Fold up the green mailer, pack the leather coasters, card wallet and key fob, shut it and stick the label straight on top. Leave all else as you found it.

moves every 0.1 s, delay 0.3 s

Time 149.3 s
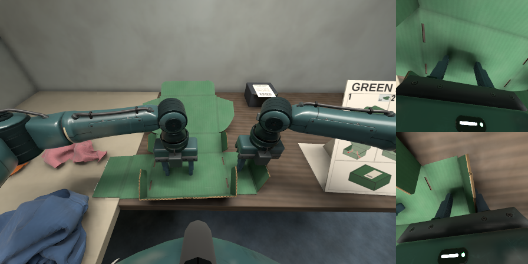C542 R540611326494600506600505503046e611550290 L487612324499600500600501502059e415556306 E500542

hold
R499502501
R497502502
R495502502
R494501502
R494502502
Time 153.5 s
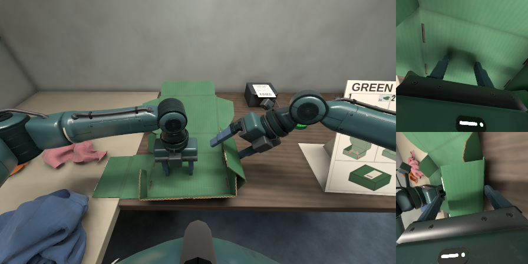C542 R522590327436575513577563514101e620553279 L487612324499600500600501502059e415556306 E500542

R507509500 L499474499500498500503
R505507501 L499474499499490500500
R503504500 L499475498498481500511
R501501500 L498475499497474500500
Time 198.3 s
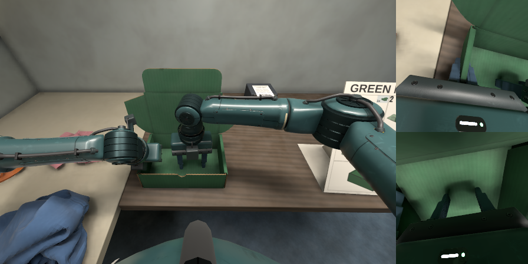C541 R498612331500600502600499507059e569550311 L463610339500583556600500499010e390555291 E500542

L500502501501499500520
L500500502
hold
hold
hold
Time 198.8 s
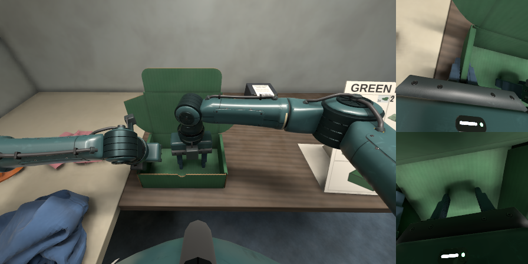C542 R498612331501600501600499507059e569550310 L463609338500583555600500499015e390555290 E500542

hold
R500492498 L500490497
R500471497 L500477492
R499453498 L499468490e495483499
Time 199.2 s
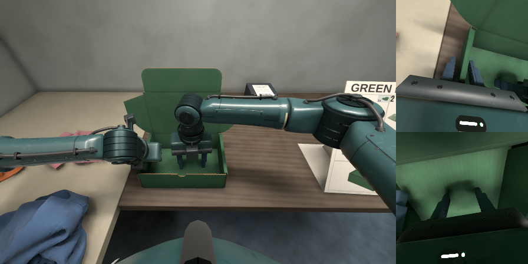C542 R498612331501600501600499507059e569550310 L463609339500582557600500500030e390555290 E500542

R501449497 L499468489
R505450496 L497470490496500500500
R512453495500500500503e512472497 L495471489492500500503
R523461492500501500500e523476494 L489473488490500500500
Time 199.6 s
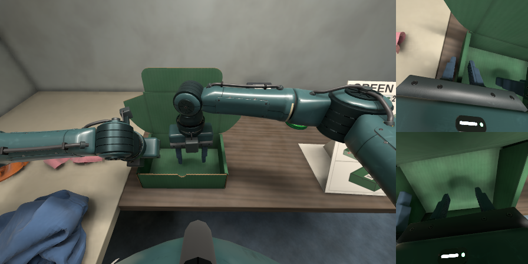C542 R498602330501600501600499508059e570545310 L463601335500582557600500500030e390551290 E500542

R534469491500502500506e533484491 L482478488490500500510
R541476489500503500500 L476484488490500500500
R545482489500504500504 L473489488490500500509
R546485489501504500500 L471493487490500500500
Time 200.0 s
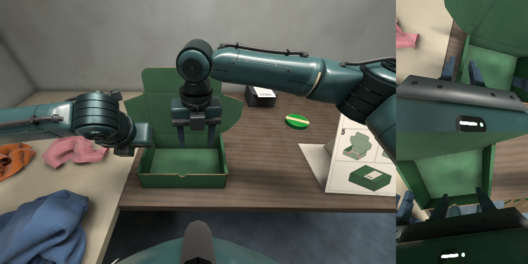C542 R503582327500600501600499507062e575534309 L461588331500587549600500500033e387544288 E500542

R547485489501504499504 L471495486490501500509
R546485488500504499500 L471497484490500500500
R546485489500504500503 L472498484490500501509
R546485489500504500500 L472499483490500501500
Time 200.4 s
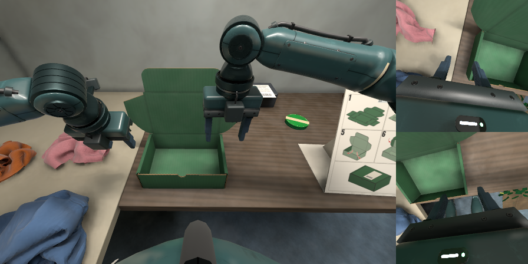C542 R521574323500600502600500502070e592532302 L450583326500593536600500499050e380541279 E500542

R547485489500504499504 L472499483490500500508
R546485489500503499500e533497467 L472499483490500500500
R547484489501503500504 L472499483490500500509
R547484488501504500500 L472499482490500500500
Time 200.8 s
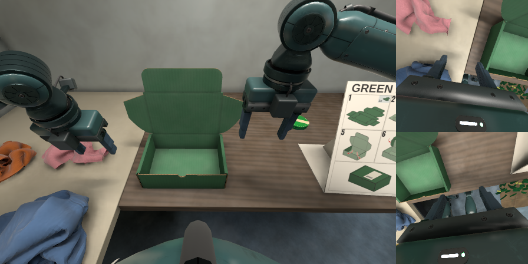C542 R538568318500600503600500497077e609531291 L439582320500597524600501499068e374540269 E500542

R547485488500504499503 L472499482490500501509
R546485489500504499500 L472499483492500501500
R546485489500504500504 L472499483495500500508
R546484489501504500500 L472499482
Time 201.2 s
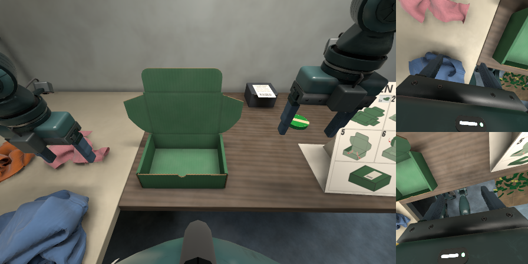C542 R560560312500600505600500491085e622531276 L426581312500600508600500499084e370540259 E500542

R545485489501504499504e514499464 L472499482499500501509
R538487491501503499500e510494468 L477499486
R531490493500502499500e507493473 L482499489
R526492494500502500500e504493478 L484499490
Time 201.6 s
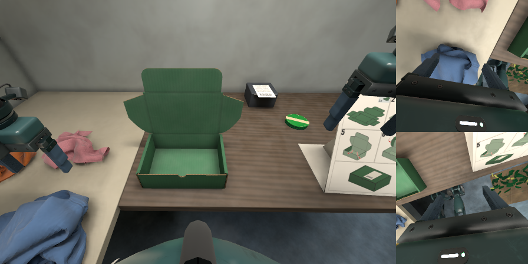C542 R579554307501600505599500485092e630533261 L414580305500600500600500499101e367540248 E500542

R521493495500502500500e503493481 L487500492
R511496497 L493500496
hold
hold
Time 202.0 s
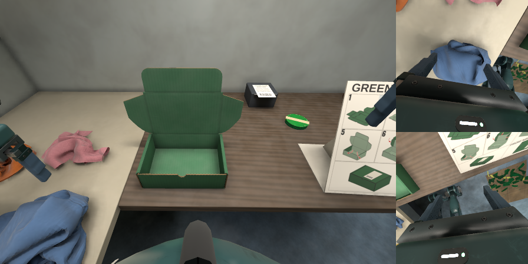C542 R593549304501600506598500482096e633530249 L406580299499600500600501498110e366540238 E500542

hold
hold
hold
L500500499
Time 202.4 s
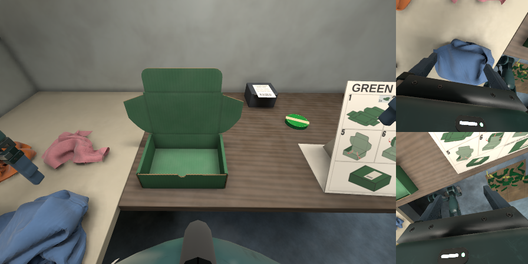C542 R596548303501600506598500481096e634529247 L404580298499600500600501499110e366540236 E500542

hold
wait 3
B501498500
B501496500
B501493500
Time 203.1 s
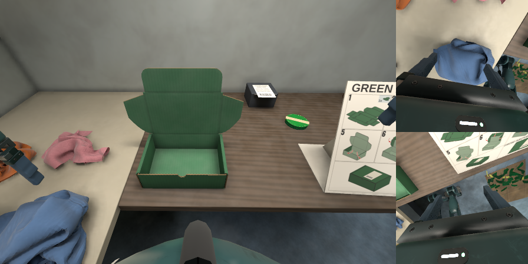C542 R596548303501600506598500481096e634529247 L404580298499600500600501499110e366540235 E500542

B502491500
B503489500
B503487500
B503484500
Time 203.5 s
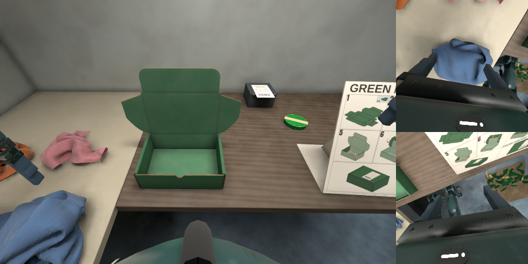C542 R596548303502600506598500481096e633529247 L404580298499600500600501499110e366540235 E500542

B504482500
B505480500
B505478500
B505476500
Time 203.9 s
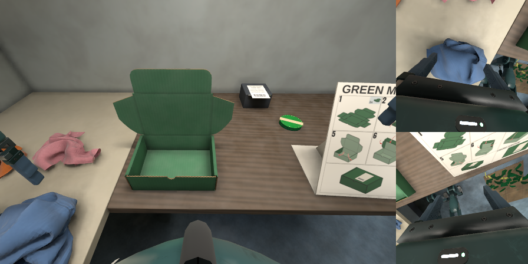C542 R596548303502600506598500481096e633529247 L404580298499600500600501499110e365540235 E500542

B505475500
B506473500
B507471500
B507469499
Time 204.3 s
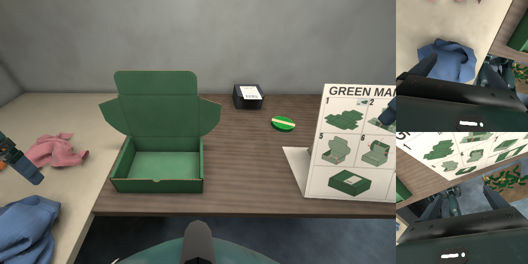C542 R596548303501600506598500481096e632529246 L404580298499600500600501499110e365540235 E500542

B507468499
B507466500
B508465500
B508463500
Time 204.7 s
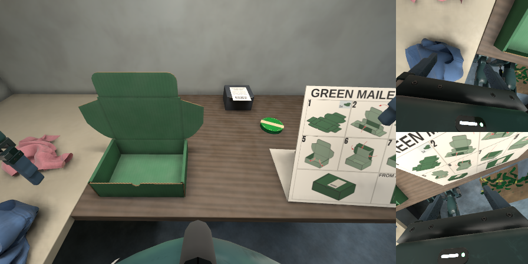C542 R596548303501600506598500481096e632529246 L404580298499600500600501499110e364540235 E500542

B509463500
B509461500
B509461500
B508460500
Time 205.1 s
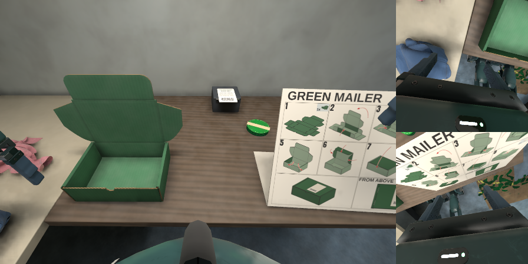C542 R596548303502600506598500481096e632529246 L404580298499600500600501499110e364540235 E500542

B509459500
B509459499
B509459499
B509458500
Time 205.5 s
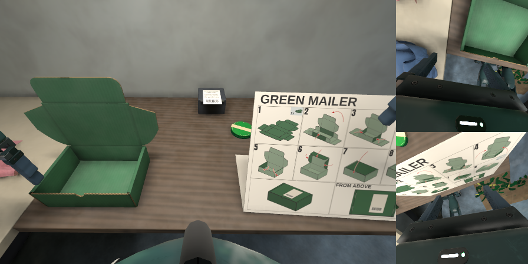C542 R596548303501600506598500481096e631529246 L404580298499600500600501499110e364540235 E500542

B510458500
B510458500
B509458500
B509459500
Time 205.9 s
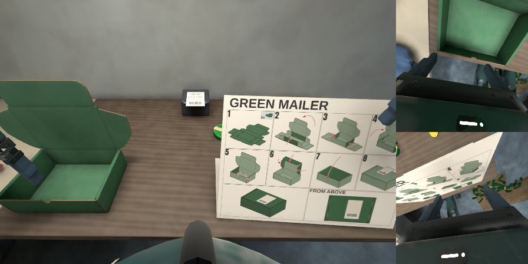C542 R596548303502600506598500481096e631529246 L404580298499600500600501499110e364540235 E500542

B509459500
B509460500
B509460500
B509461499
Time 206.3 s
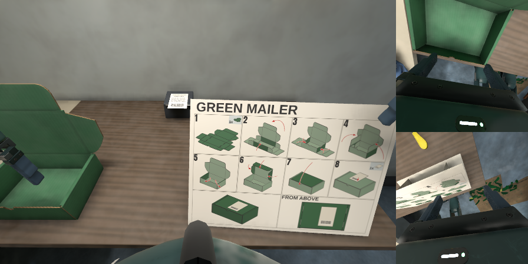C542 R596548303501600506598500481096e631529246 L404580298499600500600501499110e364540235 E500542

B508462499
B508463500
B508464500
B508466500
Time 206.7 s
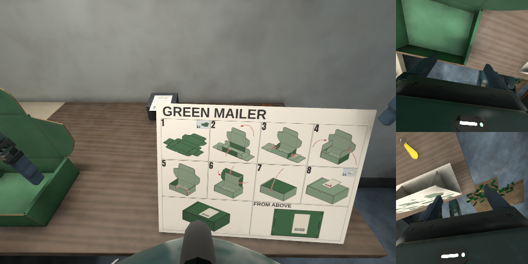C542 R596548303501600506598500481096e632529246 L404580298499600500600501499110e364540235 E500542

B507467500
B507468500
B507470500
B507472500
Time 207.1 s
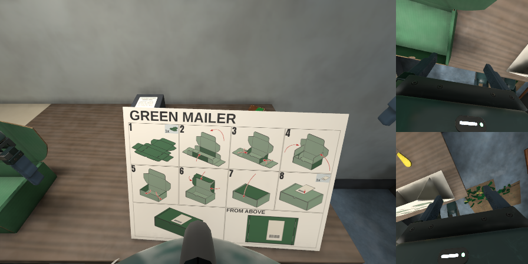C542 R596548303501600506598500481096e632529246 L404580298499600500600501499110e364540235 E500542

B506474500
B505475500
B505477500
B505479500
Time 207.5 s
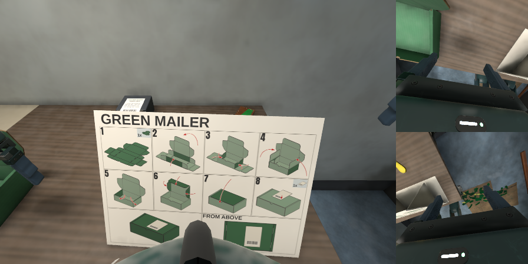C542 R596548303501600506598500481096e632529246 L404580298499600500600501499110e365540235 E500542

B504482499
B503484499
B503486500
B503487500
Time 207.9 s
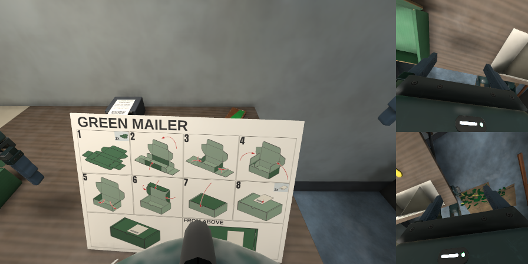C542 R596548303501600506598500481096e633529246 L404580298499600500600501499110e365540235 E500542

B502490500
B502492500
B501495500
hold
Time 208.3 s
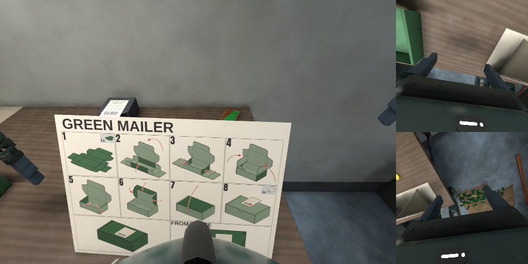C542 R596548303501600506598500481096e633529246 L404580298499600500600501499110e365540235 E500542

hold
hold
hold
hold
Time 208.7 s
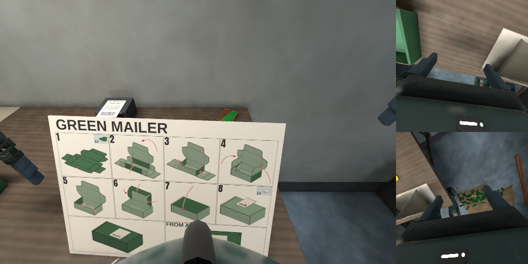C542 R596548303501600506598500481096e633529247 L404580298499600500600501499110e366540235 E500542

E507500
E529499
E561497
E594495
E616494
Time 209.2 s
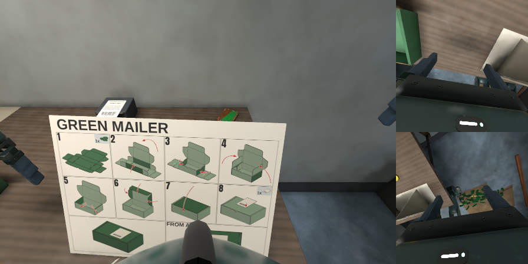C542 R596548303501600506598500480096e634529246 L404580299499600500600501498110e366540236 E500542

E622494
E609495
E578497
hold
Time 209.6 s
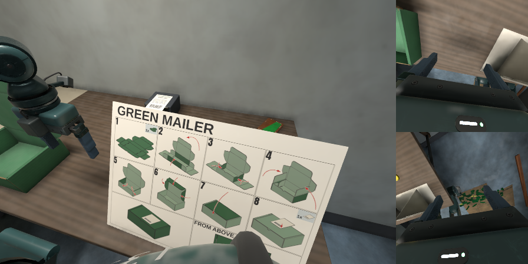C541 R615548269503600505587500450096e632529203 L431580325499600500594501467110e375541278 E519541

hold
hold
hold
hold
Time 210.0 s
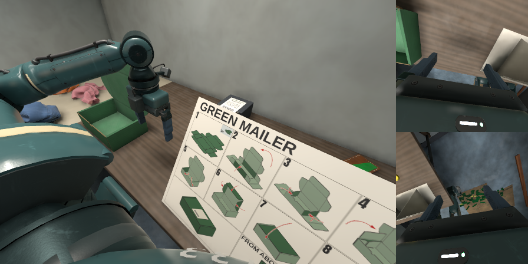C540 R622549223505600503562500421096e613530155 L473580344499600500575501434110e403541321 E541540

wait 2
R508509518501502498500 L511501511
R516517536502504496500 L523503522
R521522546502504495500 L529505528
R520522546503504495500 L528504528
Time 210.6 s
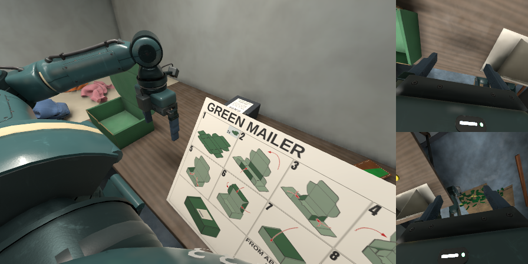C540 R621549220505600503560500420096e611530153 L475580345499600500573501432110e405541324 E542540

R519522545504504494500 L527503527
R520522545504504494500e509491531 L528504527
R520521545503504495500e508490533 L528504527
R519521545503505495500e507492534 L527503527500499499500
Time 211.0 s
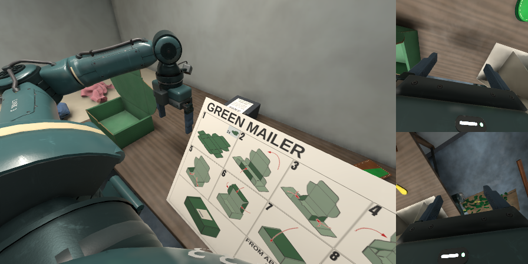C540 R628556234510599505556498417096e616526163 L484582353499600500573501432110e416542333 E542540

R518522546504505494500 L528503527
R516522547504504494500 L529504525
R512522547503504495500 L532506521e533499513
R507522548503504495500 L534507516e533498511
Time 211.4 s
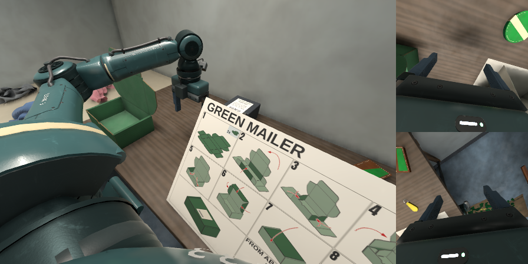C540 R637566255519598509550498414096e620522177 L497583366499600500574501432110e428542341 E542540

R503522549503504494500 L536508508
R499522549504504494500 L536510500
R494521549504504495500 L535511491
R490520549504505495500e491505547 L534511485
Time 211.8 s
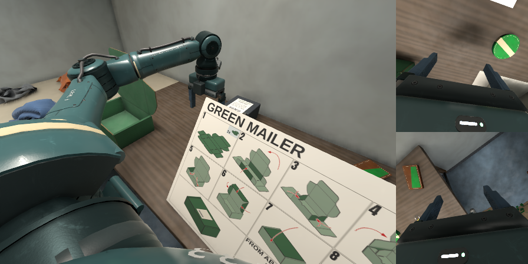C540 R642575275527596511545498411096e621522194 L511585375499600500574500433110e443542346 E542540

R487520549503505495500e487505548 L532510480
R485520548503504495500 L531511478
R484520547503504495500 L530511478
R484520547503503495500 L530511478
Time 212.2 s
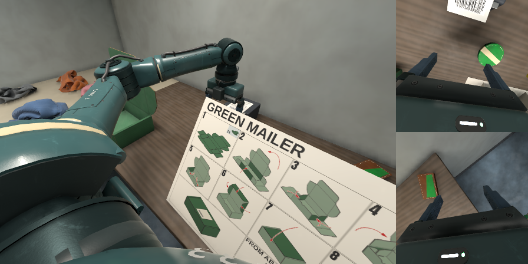C540 R641584295534593513539499408096e619525213 L526590372499600500574501433110e455544348 E542540

R484520546502502497500 L530511478500499499500
R485518543 L528510479
R490511528 L518506487
L506502495
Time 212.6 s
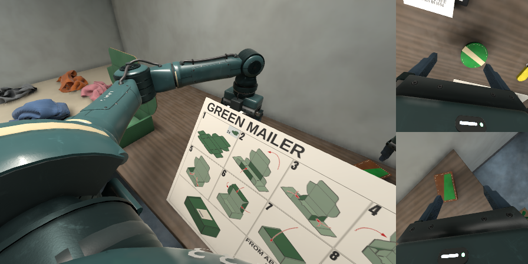C540 R635592315542590514534499406096e612530233 L538594363499600501574501433110e465546348 E542540

hold
hold
hold
R500500500
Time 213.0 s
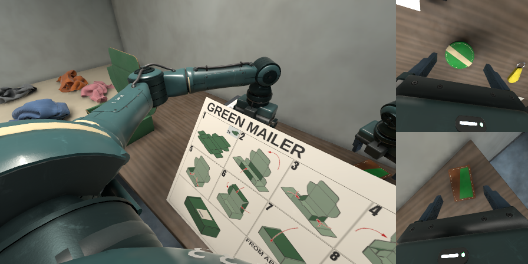C540 R630598327543589514533500405096e604536245 L546597357500600501575500433110e471548348 E542540

R503506501 L498506499
R508516503e496508505 L494517498499501500500e492505500
R512524504e494512507 L492526498e491508500
R513526504 L495530499e494511499
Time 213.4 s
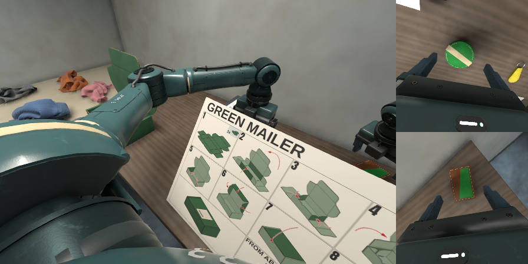C540 R631597327543589515533500406096e604536245 L546597357500600501575500433110e471548348 E542540

R512524504 L498527500e499511499
R510521503 L500524500e501509499
R506514502 L500516500
R503506501 L500507500
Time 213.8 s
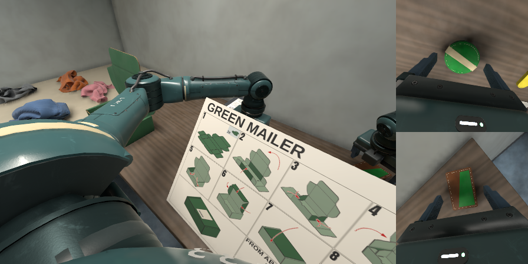C540 R636607328543589515533500406096e602541247 L543608356500600500574500433110e468552348 E542540

R501501501501500499500
hold
hold
hold
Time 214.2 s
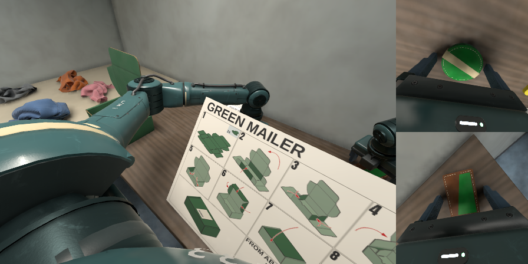C540 R638612329543589515533500406096e600545250 L543613356500600500574500433110e469554347 E542540

hold
R500500500500500500465 L500500500500500500471
hold
hold
hold
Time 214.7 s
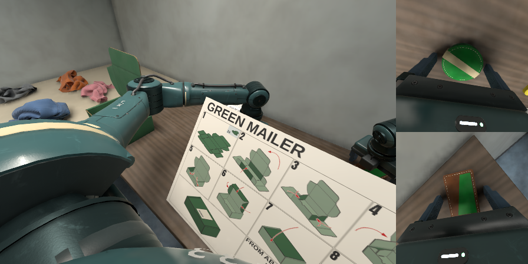C540 R638612329543589515533500406096e600545249 L543613356500600500574500433108e468554347 E542540

hold
hold
R499498499 L500497500500500500494
R497490498 L500483500
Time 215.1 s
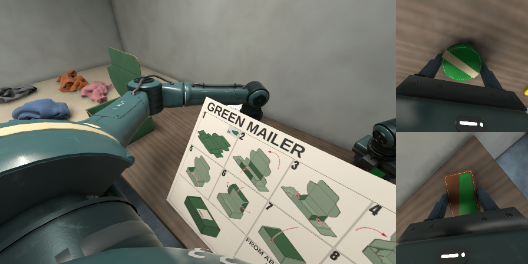C540 R638612329543589515533500406067e600545249 L543613356500600500574500433086e468554347 E542540

R495480497 L499467501
R495475494500500500497 L492461506
R497475490 L484466512
R500478486 L476475518
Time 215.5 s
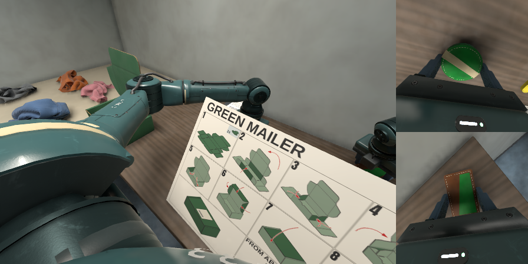C540 R637609329543589515533500406063e601544248 L543609356500600500574500433086e468553347 E542540

R503481482 L471481521
R506484480500498500500 L469486524
R507485479 L469487524e477490499
R508486479499497501500 L467489523
